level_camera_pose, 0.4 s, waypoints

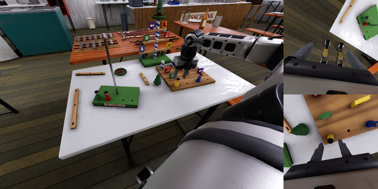R 219 358 504, -1 100 9, 98 0 17, 48. L -306 97 120, 0 100 0, 79 0 61, 110. Base. Head -38 45. Camera 452, 0 71 71, 100 0 0
R555590376499600509598500517048 L424524280500600500579500561110 B500500500 E500500

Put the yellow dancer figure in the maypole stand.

R555591376499600509598500517048 E501499
